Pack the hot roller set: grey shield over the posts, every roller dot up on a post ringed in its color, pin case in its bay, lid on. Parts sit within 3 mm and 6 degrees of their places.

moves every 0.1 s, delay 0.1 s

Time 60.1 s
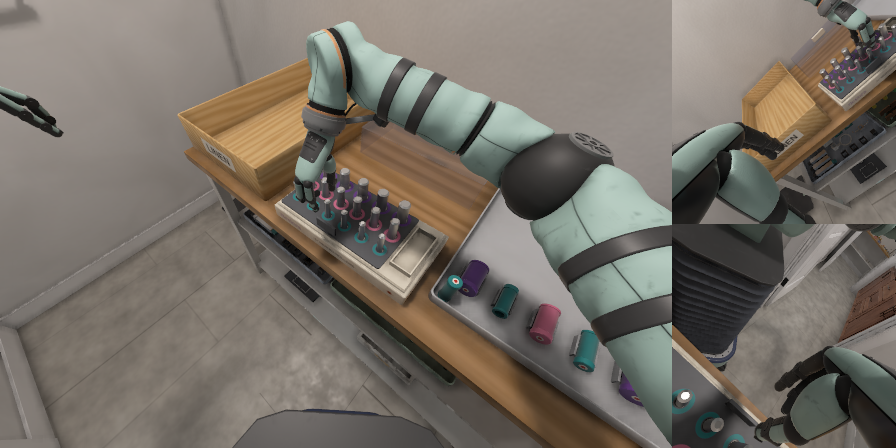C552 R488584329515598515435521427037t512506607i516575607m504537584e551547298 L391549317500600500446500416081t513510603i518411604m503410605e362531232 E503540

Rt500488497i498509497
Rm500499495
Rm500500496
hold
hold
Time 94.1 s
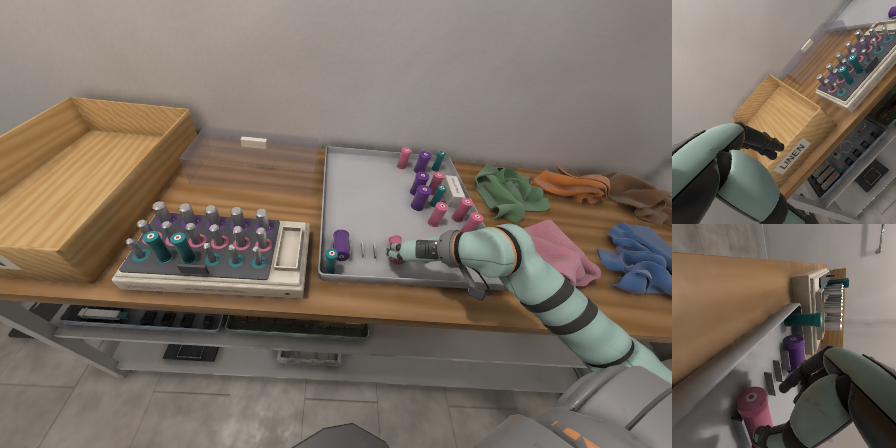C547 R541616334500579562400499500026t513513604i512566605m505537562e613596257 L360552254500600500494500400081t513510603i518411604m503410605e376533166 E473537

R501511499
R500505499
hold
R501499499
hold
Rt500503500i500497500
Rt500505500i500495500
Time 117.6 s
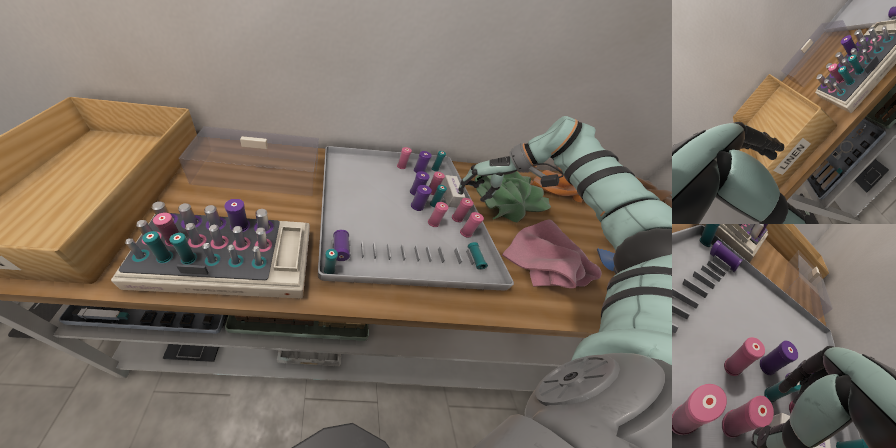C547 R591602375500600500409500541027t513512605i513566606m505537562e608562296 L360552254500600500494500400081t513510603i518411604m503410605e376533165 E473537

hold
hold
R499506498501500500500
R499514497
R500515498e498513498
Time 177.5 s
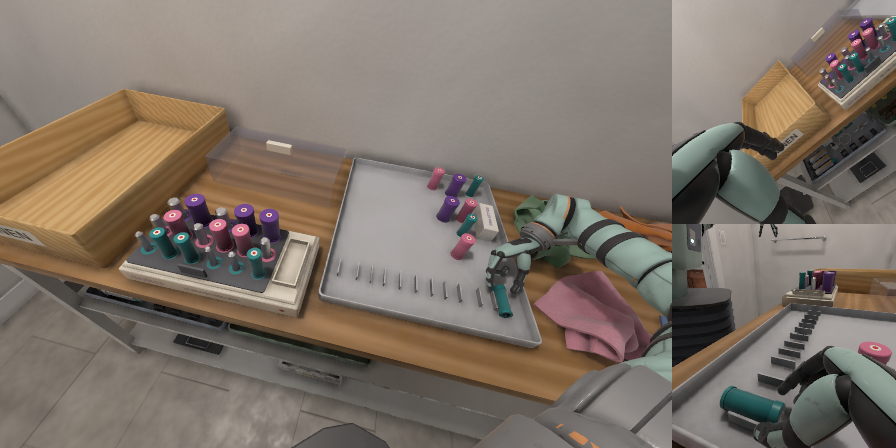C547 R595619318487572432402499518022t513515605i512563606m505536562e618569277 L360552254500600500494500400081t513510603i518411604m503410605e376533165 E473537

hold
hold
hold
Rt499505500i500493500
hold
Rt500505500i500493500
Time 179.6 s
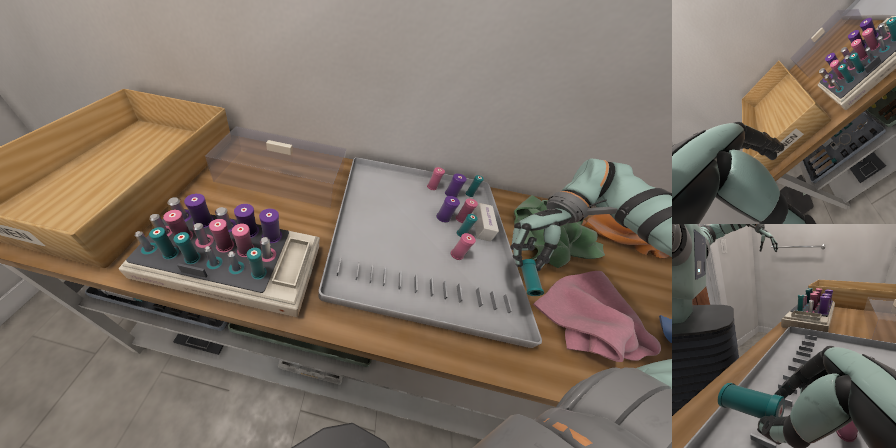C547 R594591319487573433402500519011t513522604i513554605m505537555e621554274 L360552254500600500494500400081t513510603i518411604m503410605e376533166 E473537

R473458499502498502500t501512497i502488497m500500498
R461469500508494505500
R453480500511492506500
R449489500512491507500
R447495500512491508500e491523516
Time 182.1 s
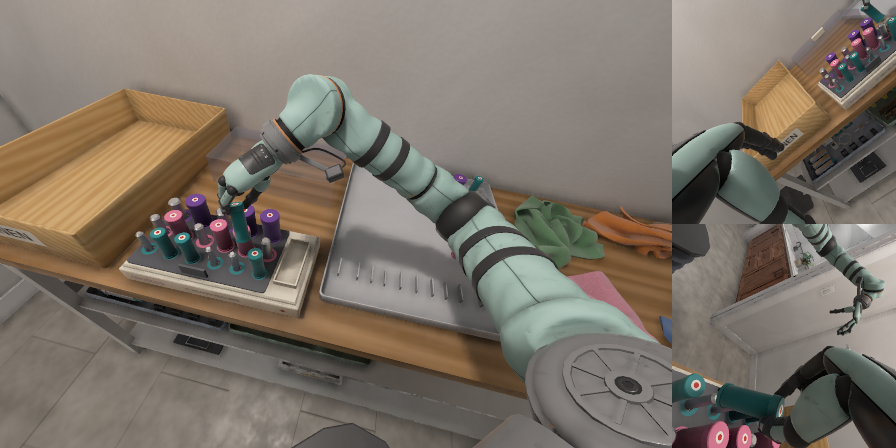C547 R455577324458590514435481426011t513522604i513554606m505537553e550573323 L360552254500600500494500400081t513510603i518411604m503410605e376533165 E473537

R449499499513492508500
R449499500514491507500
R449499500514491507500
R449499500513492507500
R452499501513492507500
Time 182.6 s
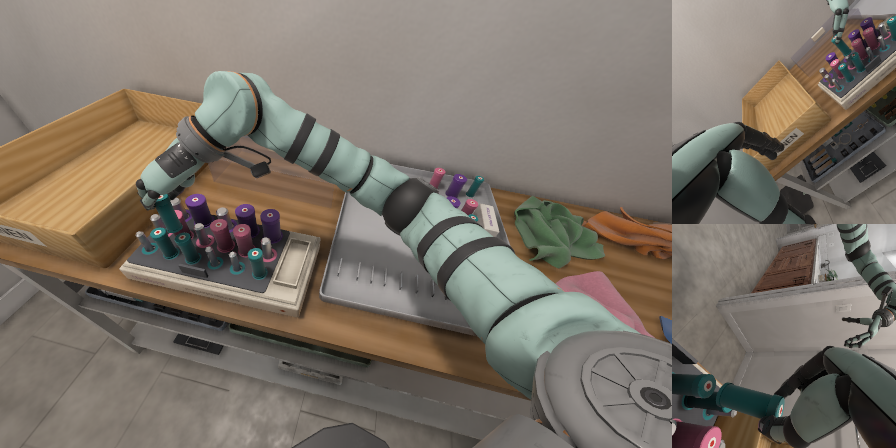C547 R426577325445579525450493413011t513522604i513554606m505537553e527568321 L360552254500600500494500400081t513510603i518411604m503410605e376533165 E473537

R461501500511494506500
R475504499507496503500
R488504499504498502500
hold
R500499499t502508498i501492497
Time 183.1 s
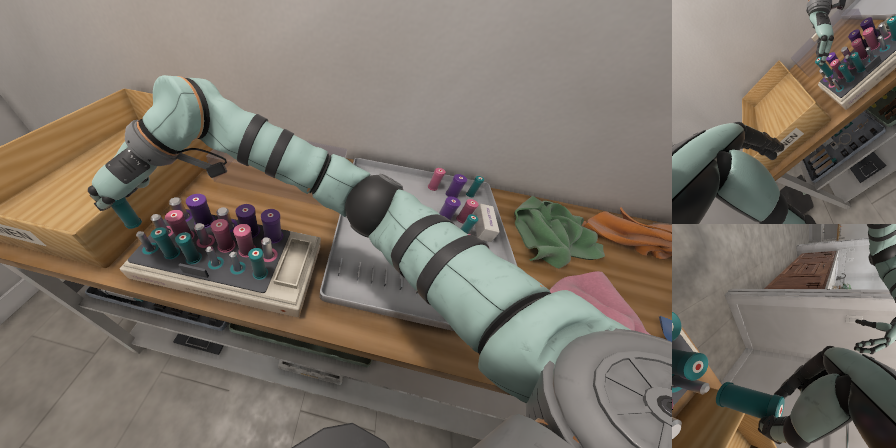C547 R414579325438573529457500410011t513522604i513554606m505537553e516566318 L360552254500600500494500400081t513510603i518411604m503410605e377533165 E473537

Rt502505499i501494498m500500501
R501499499i500494499m500500502
Rt500506499
Rm500500502
R503498500
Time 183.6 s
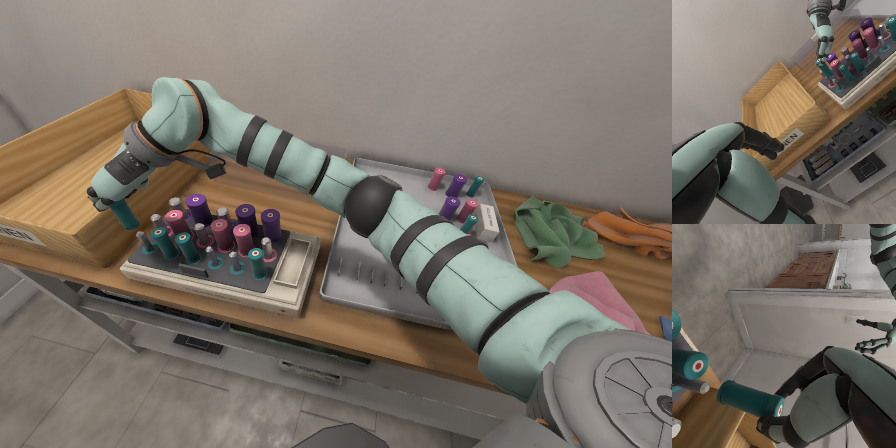C547 R414579325438573529457500410011t514521604i512554606m505537555e516566318 L360552254500600500494500400081t513510603i518411604m503410605e377533165 E473537

hold
hold
hold
R501505499501500501500
R502512499502500502500
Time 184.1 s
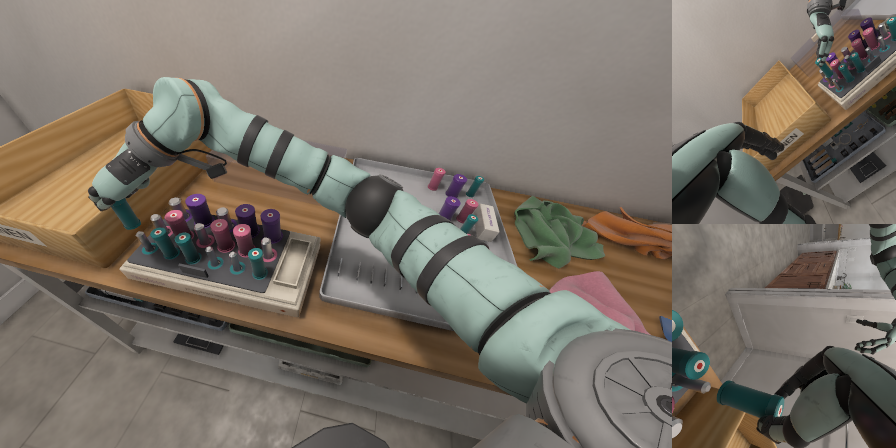C547 R414580326438573530457500410011t514521604i512554606m505537556e517567318 L360552254500600500494500400081t513510603i518411604m503410605e377533165 E473537

R502513499
R502511499501500501500
R501511499e498510496
R501512499e498510495
R502517499e499511496
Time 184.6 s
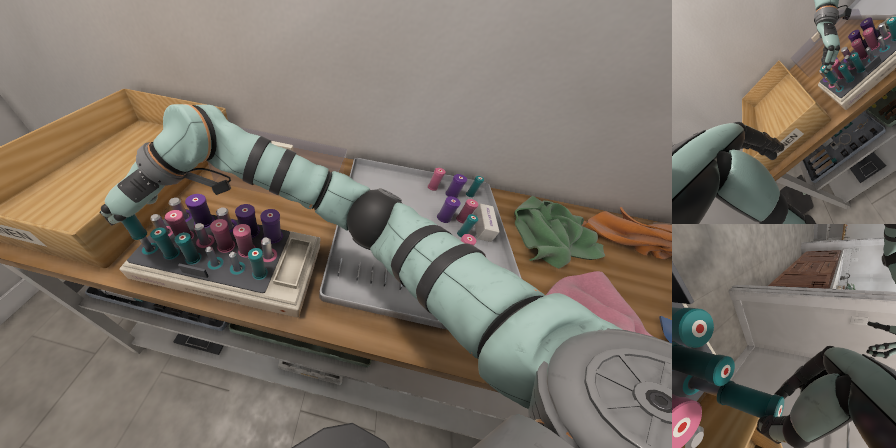C547 R414588326437571531457501410011t514521604i512554606m505537556e517573316 L360552254500600500494500400081t513510603i518411604m503410605e376533165 E473537

R502520499
R502518500
R501513500
R501507499
Rt499505499i501493498
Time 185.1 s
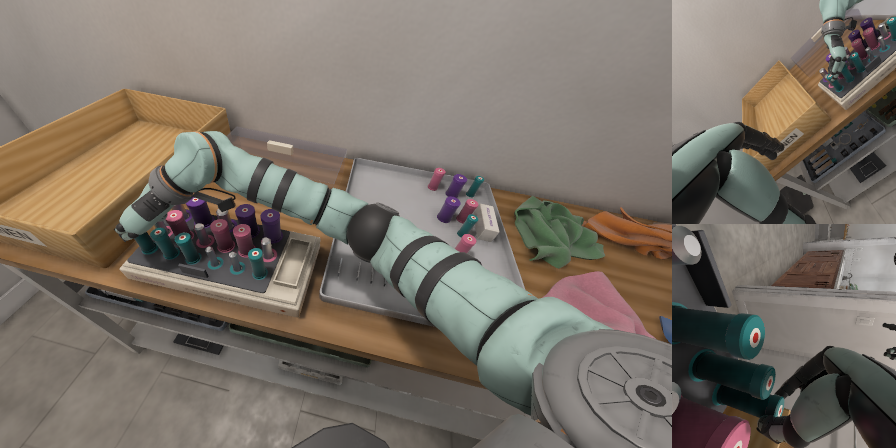C547 R414597325437571531457501410011t514522604i512554606m505537556e518578315 L360552254500600500494500400081t513510603i518411604m503410605e376533165 E473537

hold
hold
hold
hold
R502497500
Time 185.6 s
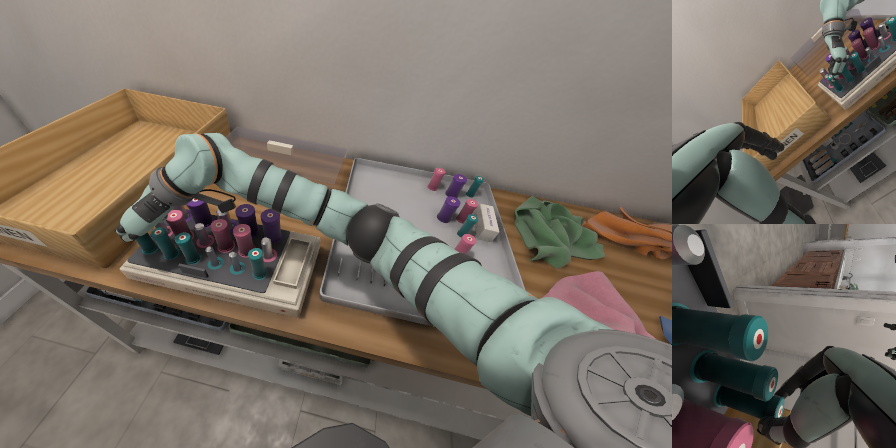C547 R414597326437571531457501410012t513521605i513554606m505537556e518578315 L360552254500600500494500400081t513510603i518411604m503410605e376533165 E473537

hold
hold
hold
Rt500503499i501497499
Rt500499500i500499500
Ri500501500
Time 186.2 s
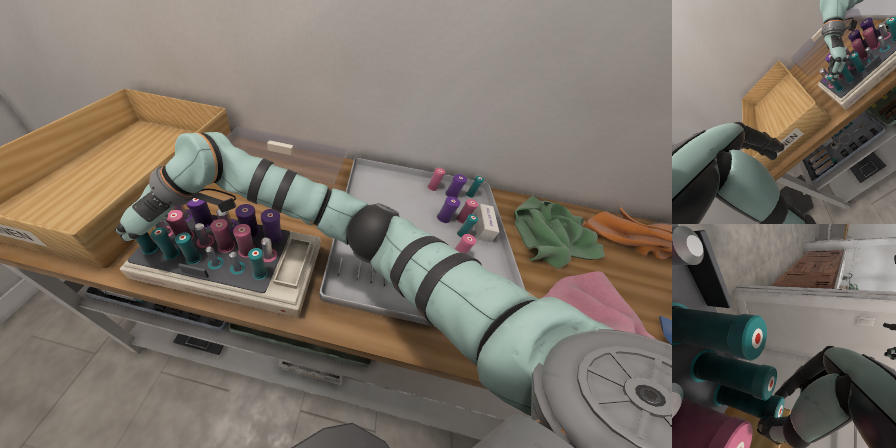C547 R414597326437571531457501410012t513521604i513554606m505537556e518577315 L360552254500600500494500400081t513510603i518411604m503410605e377533165 E473537

R502497499t500498500i500501500
R504490498t500498500i500502500
R507483497t500497500i500503500
R511478498t500494500i500509499m500500502
R515477501500499499500t500496500i500507499
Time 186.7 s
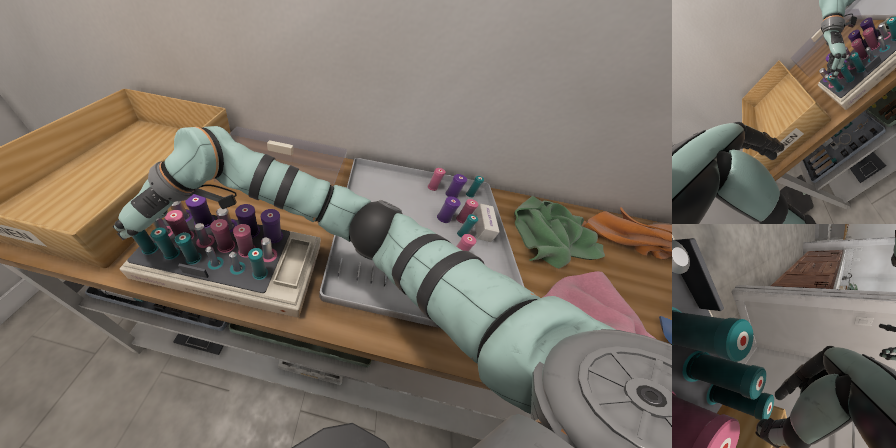C547 R416592325437571531457501410017t513518605i513558606m505537556e521575317 L360552254500600500494500400081t513510603i518411604m503410605e377533165 E473537

R526483507499493498500t500499500
R537491514498487497500i500501500m500500504
R542496518498483496500
R543498519498482495500m500499504
R544498518499482495500
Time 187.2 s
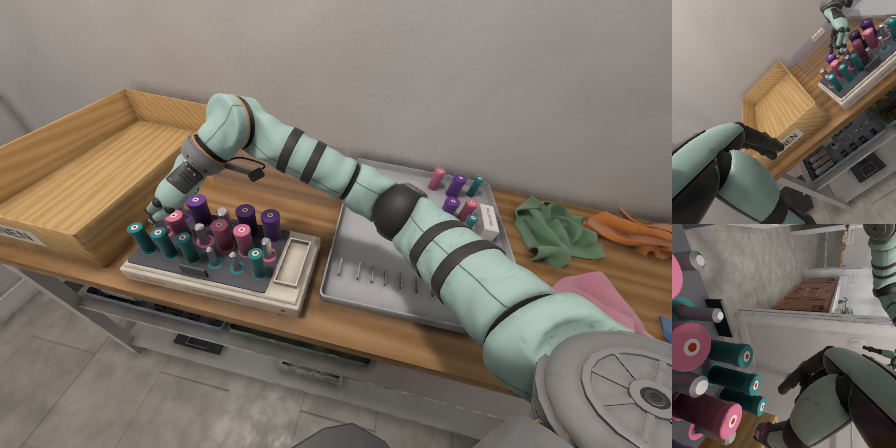C547 R433586331436575517476501403022t513515605i513564605m505537561e530568322 L360552254500600500494500400081t513510603i518411604m503410605e376533165 E473537

R544498518499482494500m500500501
R544498518499482494500
R544498518500482494500
R544499518501482494500
R544499518501482494500
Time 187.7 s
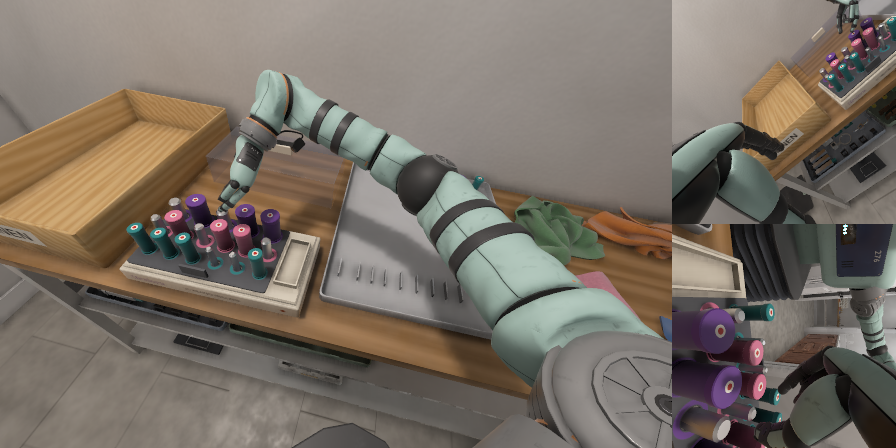C547 R456586341442581496509501400022t513516605i513564605m505537562e537556325 L360552254500600500494500400081t513510603i518411604m503410605e376533165 E473537

R543498518501482494500
R543498517501482495500
R544498517501482495500
R544499517502482494500
R543498516503482494500
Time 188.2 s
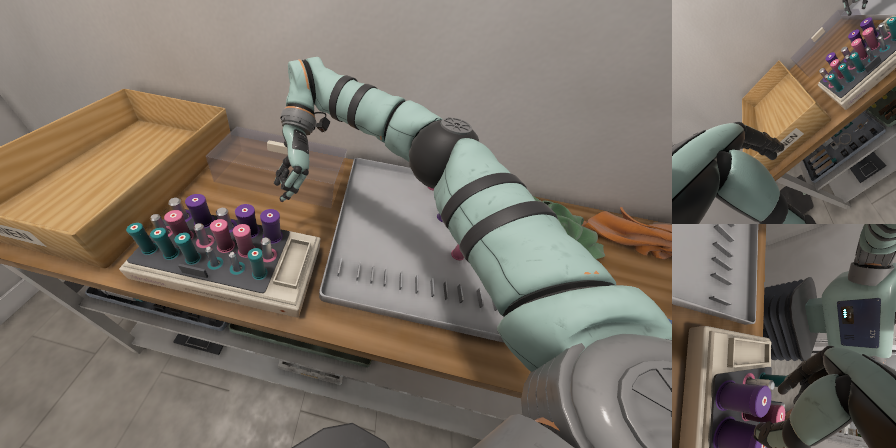C547 R480586350454586479542501409022t513516605i513564605m505537562e535543325 L360552254500600500494500400081t513510603i518411604m503410605e376533165 E473537

R542498515503482495500
R540499514503483496500e480479493
R537499513503485496500e477482491
R538496514505485496500e485488495
R541496515505483496500e498495498
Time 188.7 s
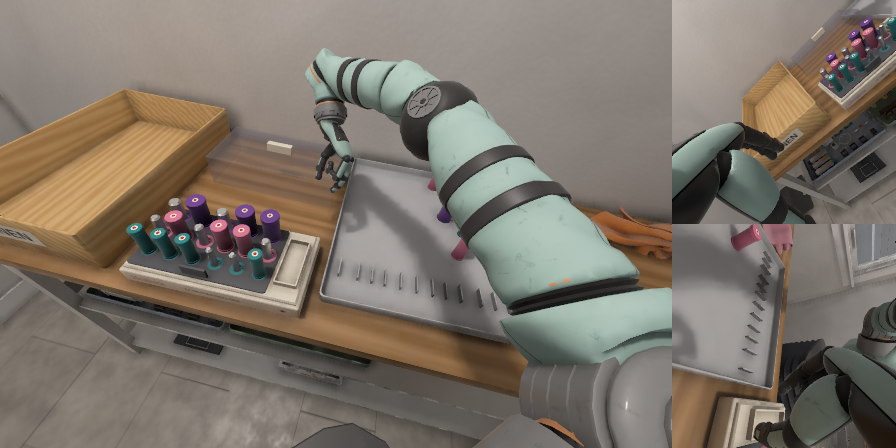C547 R501587359468590471568500426022t513516605i513564605m505537562e528533322 L360552254500600500494500400081t513510603i518411604m503410605e376533165 E473537

R544498515504482496500e508499501
R544499515504482496500e516499502
R544499515505482496500
R544499515505481497500
R544499515505481497500e526494501
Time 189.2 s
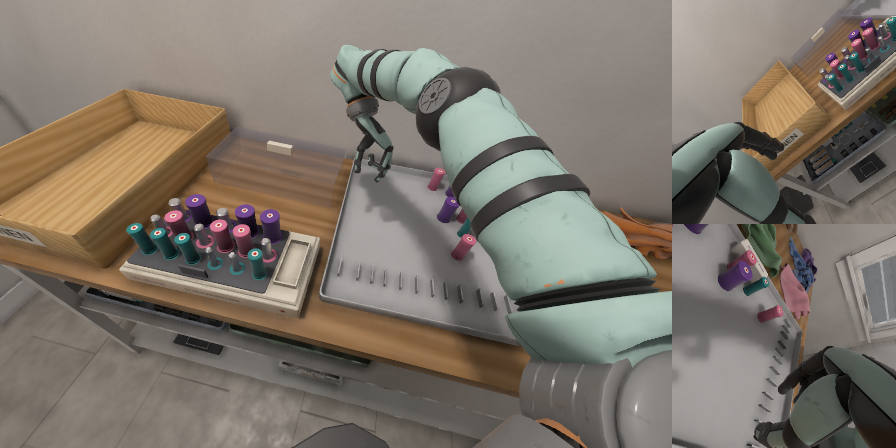C547 R525586368483594470588501452022t513516605i513564605m505537562e537530323 L360552254500600500494500400081t513510603i518411604m503410605e376533165 E473537

R544499515506482497500e529495502
R543499516506482498500
R543499516506482499500
R543498516506482499500e531498498
R544498516506482499500e533500497
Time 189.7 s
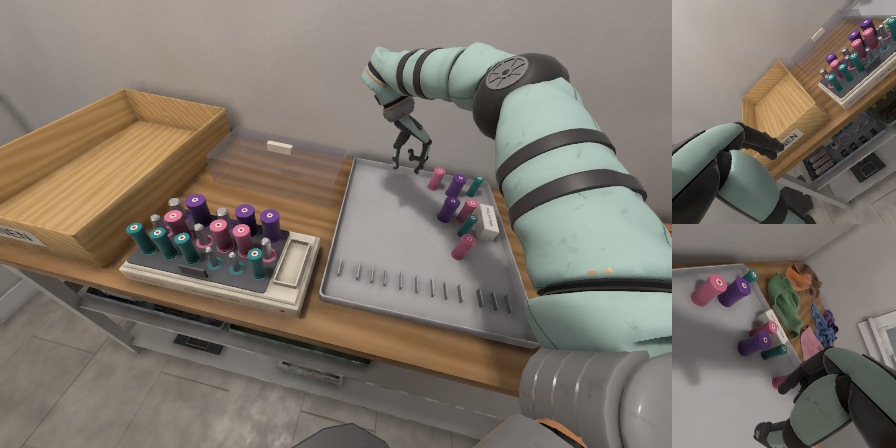C547 R549586377495597476599501485022t513516605i513564605m505537562e555526323 L360552254500600500494500400081t513510603i518411604m503410605e376533165 E473537

R544498515506482499500
R544499515506482499500
R543499516505482500500
R543499516505482501500
R544498515506482501500
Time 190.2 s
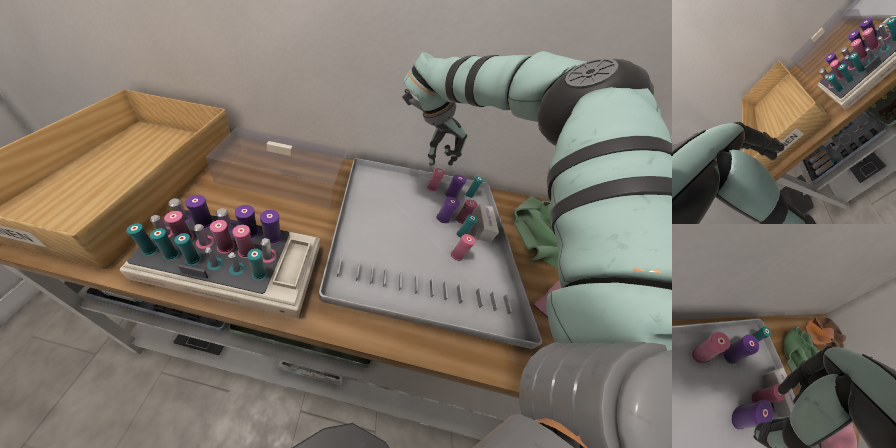C547 R572587387502599485598501519022t513516605i513564605m505537562e573526318 L360552254500600500494500400081t513510603i518411604m503410605e376533165 E473537

R544498515506482501500
R544499515506482502500
R544499516506482502500
R543502516505483502500
R541508514505483503500
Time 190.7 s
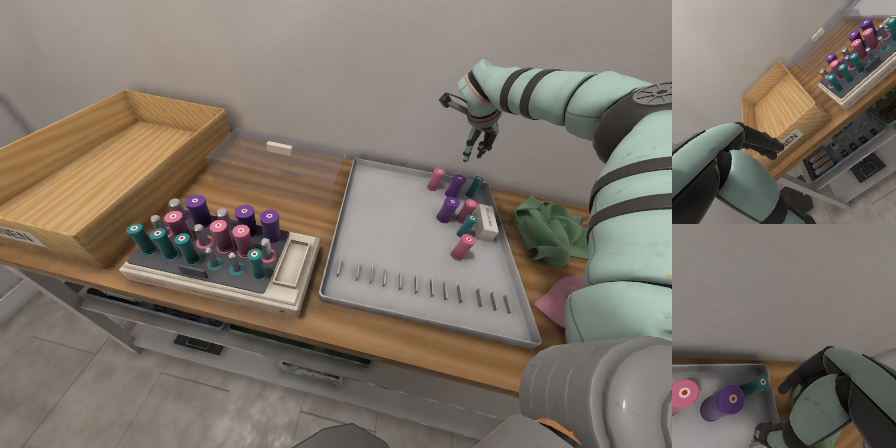C547 R596587396502600495586501551022t513516605i513564605m505537562e586529313 L360552254500600500494500400081t513510603i518411604m503410605e376533165 E473537

R536517512505486502500
R526527509503493501500
R515529505
R506524502
R502514500
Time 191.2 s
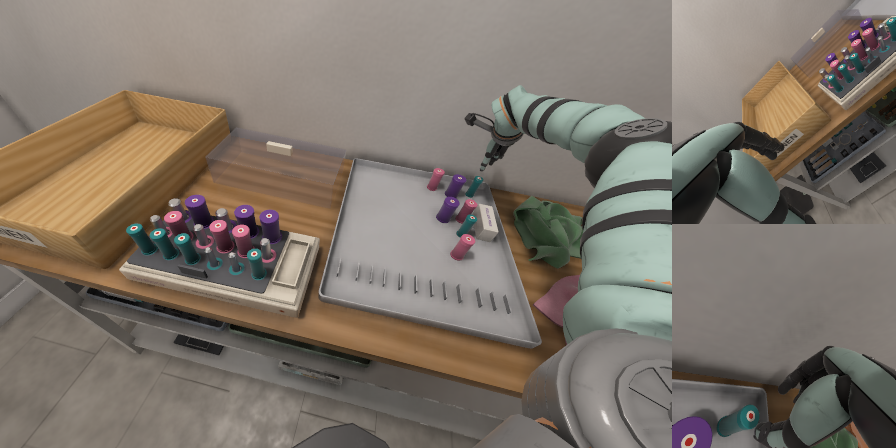C547 R610599402500600499577501564022t513516605i513564605m505537562e587539314 L360552254500600500494500400081t513510603i518411604m503410605e376533165 E473537

R500504498
hold
hold
R500499499
R499504499
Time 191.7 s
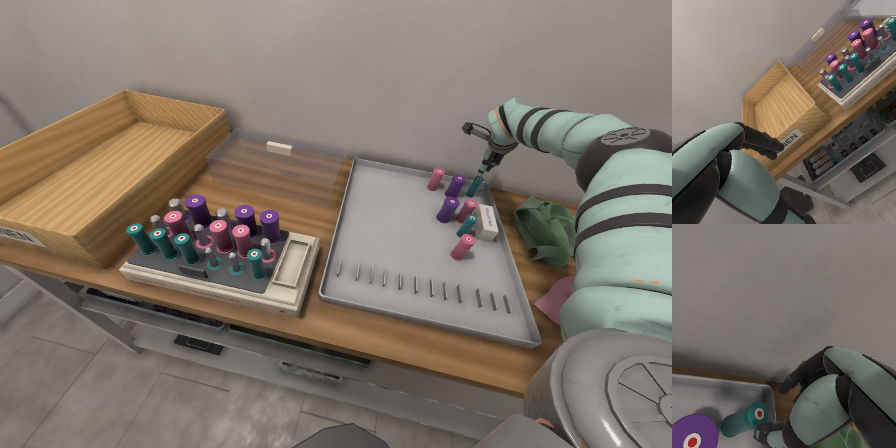C547 R610602402500600500577500564022t513516605i513564605m505537562e587540314 L360552254500600500494500400081t513510603i518411604m503410605e376533165 E473537

R498511498501499500500
R498515498
R499515498
R500510498
R500504499
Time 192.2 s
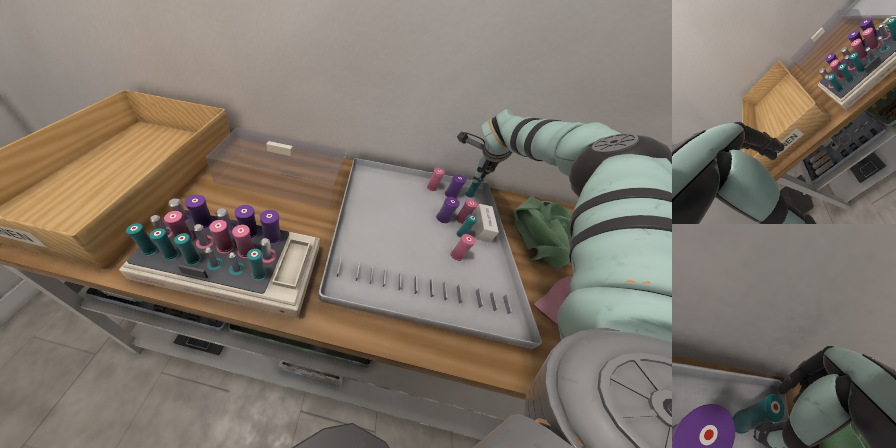C547 R609609402500600501577500564022t513516605i513564605m505537562e587543315 L360552254500600500494500400081t513510603i518411604m503410605e376533165 E473537

hold
hold
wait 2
R500498498
R499498498
R499498498
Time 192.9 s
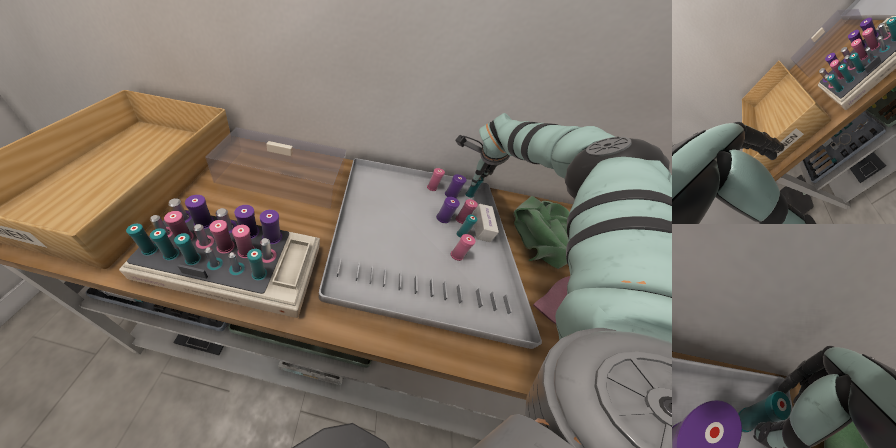C547 R609610402500600501577500564022t513516605i513564605m505537562e587543315 L360552254500600500494500400081t513510603i518411604m503410605e376533165 E473537

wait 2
Rt500503500i500497500
Rt500505500i500495500
Ri500495500
Rt500505500i500495500
Rt500504500i500495500
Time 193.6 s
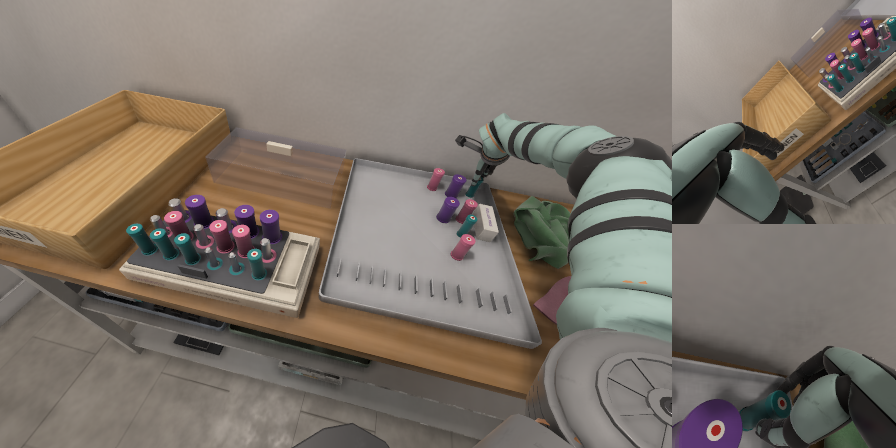C547 R609610401500600501577500564015t513520605i513559605m505537562e587543315 L360552254500600500494500400081t513510603i518411604m503410605e376533165 E473537

Rt500504500i500495500
Rt499500500i500499500
Rt500504499i501495499
Rt500509497i501491497m500500497
Rt501511497i501489497
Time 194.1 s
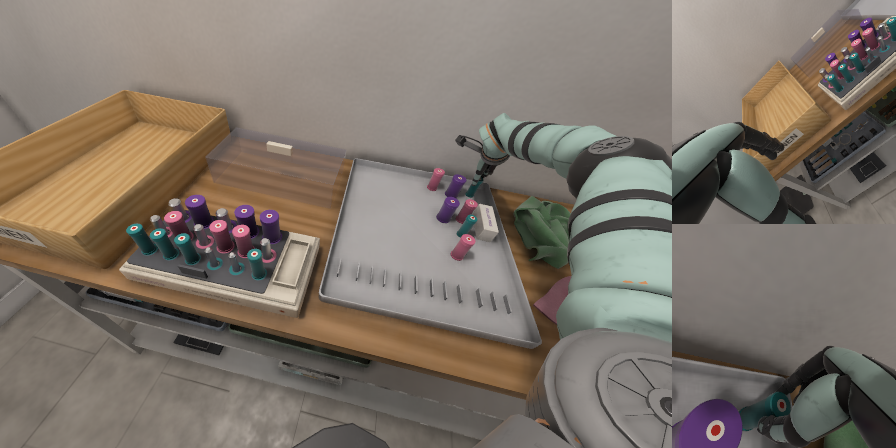C547 R609610401500600501577500564012t513522605i513556606m505537562e587543315 L360552254500600500494500400081t513510603i518411604m503410605e376533165 E473537

R500496499
R500487498t501511497i501490497m500500497
R500475498
R500461498m500500497
R497452497
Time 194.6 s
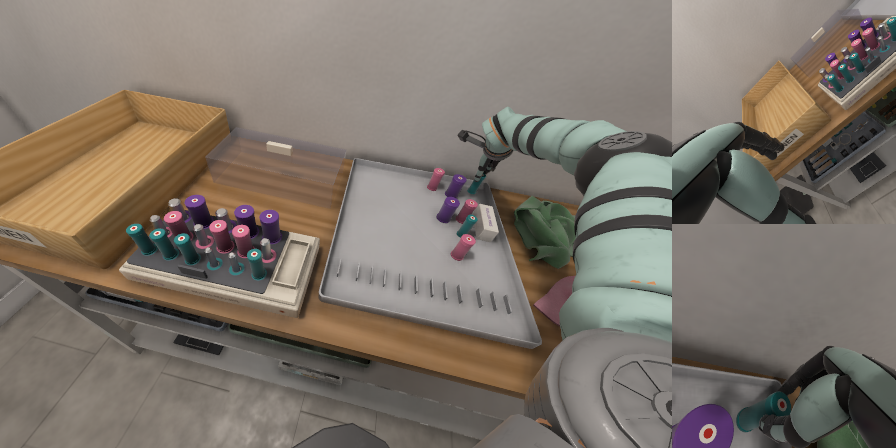C547 R609603401500600501577500564010t513523604i513555605m505537557e589538313 L360552254500600500494500400081t513510603i518411604m503410605e376533165 E473537

R491449494m500500498
R483452490
R471462485m500500498
R461474480499501500500
R456486477
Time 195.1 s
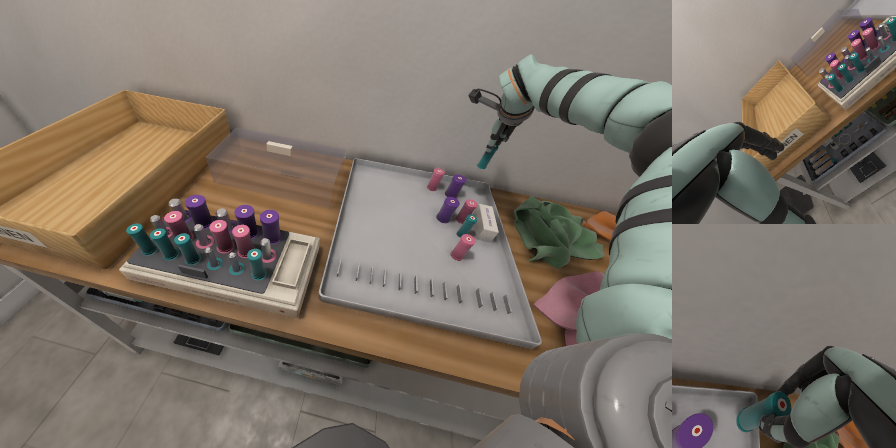C547 R599579397500600501577499564010t513523604i512555605m505537554e593526306 L360552254500600500494500400081t513510603i518411604m503410605e376533165 E473537

R453494476499501500500m500501499
R452498475
R452499475e494491501
R452499475499501501500
R451499475
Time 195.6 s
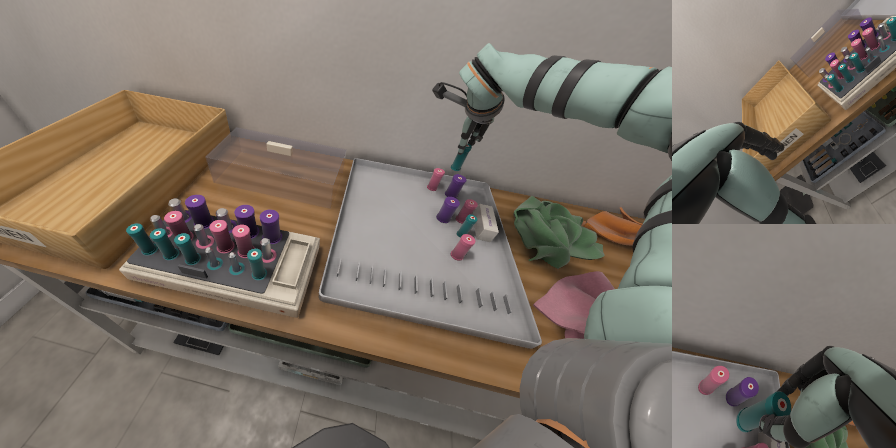C547 R573577384501600501578499563011t513523604i512555605m505538553e593521304 L360552254500600500494500400081t513510603i518411604m503410605e376533165 E473537

R452499475499501500500
R452499475
R451500475499501500500
R452499475
R452499475499501501500
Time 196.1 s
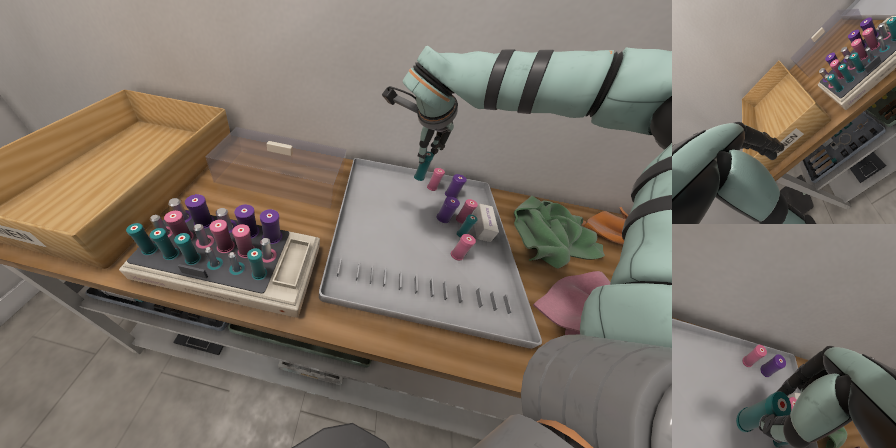C547 R546577370501600501579499562011t513523604i512555605m505538553e584517309 L360552254500600500494500400081t513510603i518411604m503410605e376533165 E473537

R452499475
R453500475499501500500
R453500475500501500500
R452499476500501501500
R453499475499501501500
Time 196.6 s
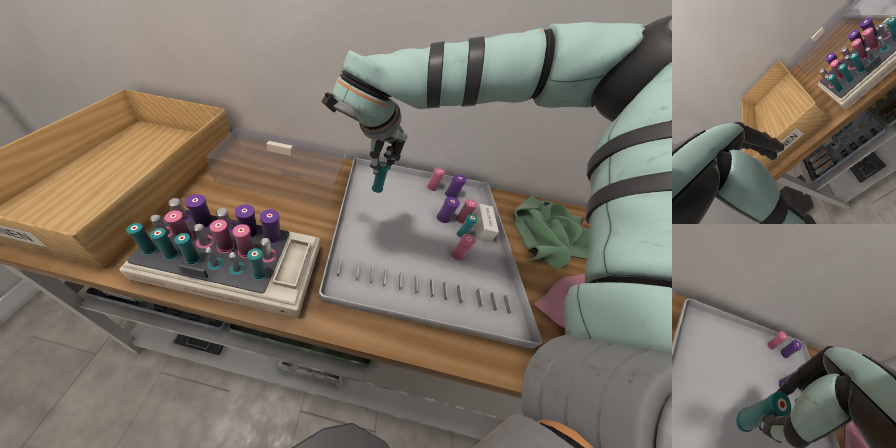C547 R520577357501600501580499560011t513523604i512555605m505538553e566514316 L360552254500600500494500400081t513510603i518411604m503410605e376533165 E473537

R454498475
R454498476500501501500
R453499476
R454499476
R454499476499501500500
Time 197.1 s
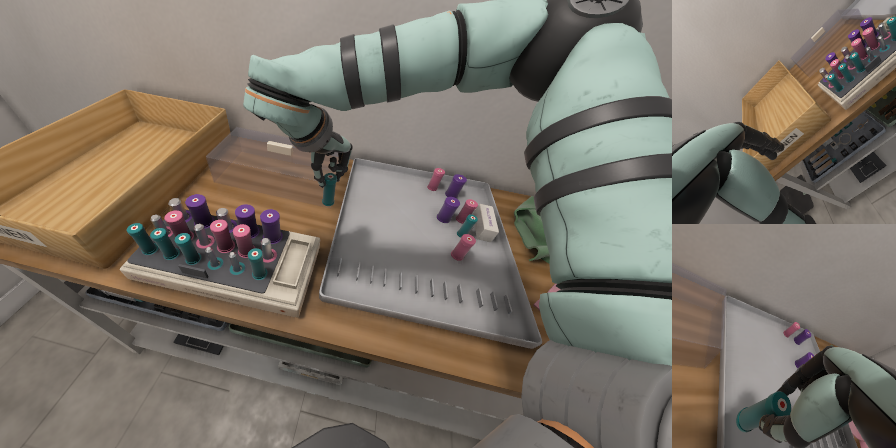C547 R491577342501600501581499559011t513523604i512555605m505538553e542512318 L360552254500600500494500400081t513510603i518411604m503410605e376533165 E473537

R454498476
R454499476500501501500
R454499476
R455498476
R455498476500501501500
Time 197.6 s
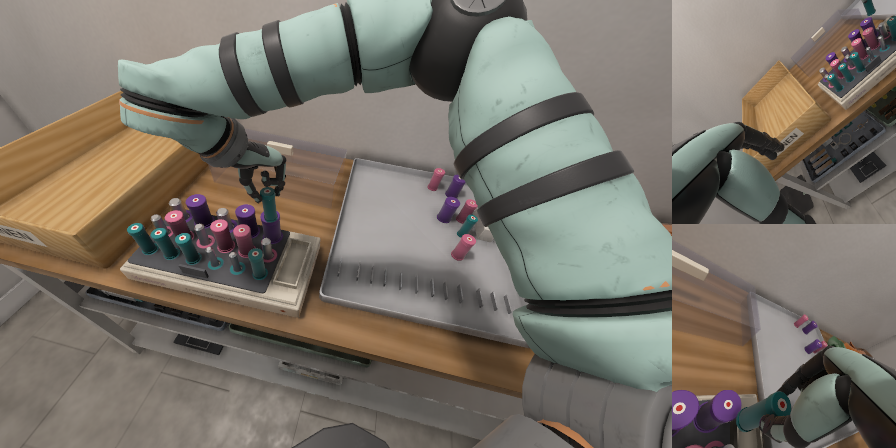C547 R467577331501600500582499558011t513523604i512555605m505538553e516514311 L360552254500600500494500400081t513510603i518411604m503410605e376533165 E473537

R457499477
R460500479
R473504486
R486507492e484513493
R495505497e492511499
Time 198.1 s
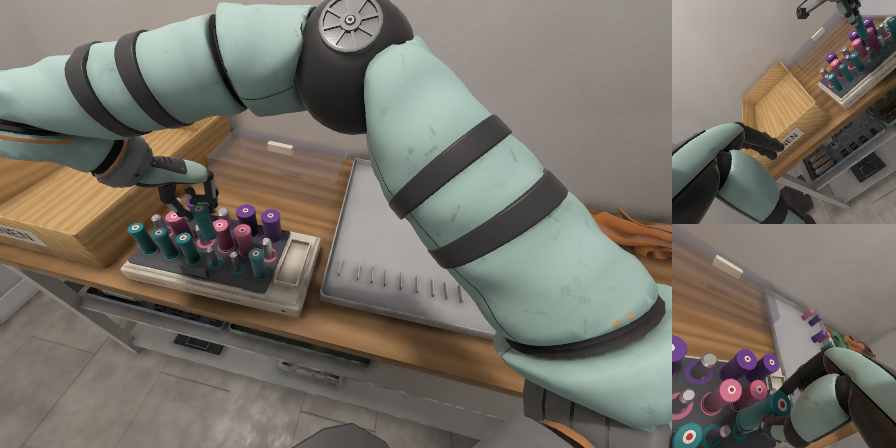C547 R447579320501600500582499557011t513523604i512555605m505538553e499519301 L360552254500600500494500400081t513510603i518411604m503410605e377533166 E473537

hold
hold
hold
hold
hold
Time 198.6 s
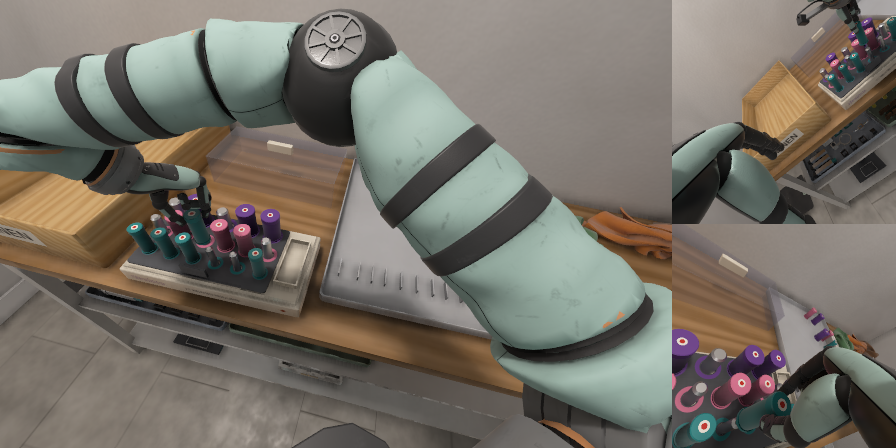C547 R445579320500600500582500557011t513523604i512555605m505538553e498519301 L360552254500600500494500400081t513510603i518411604m503410605e377533165 E473537

R503499500
R504499501
hold
hold
hold
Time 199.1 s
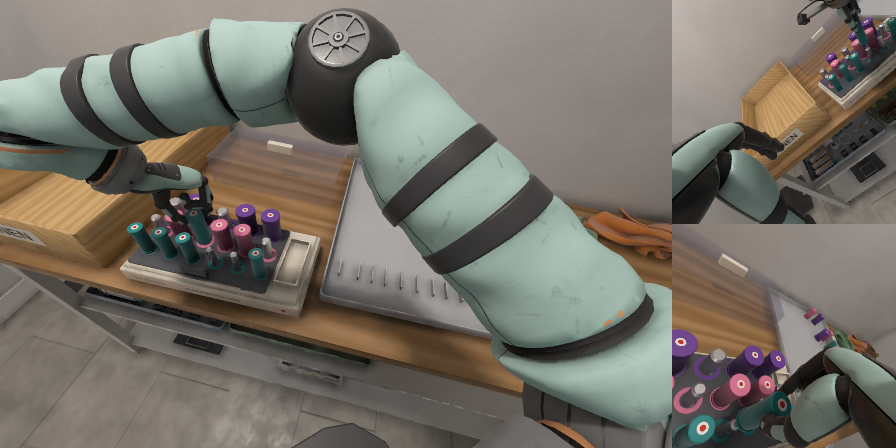C547 R446580320500600500582500557011t513523604i512555605m505538553e499519302 L360552254500600500494500400081t513510603i518411604m503410605e377533165 E473537

R502505499
R502512499
R502513499
R502511499
R502511499
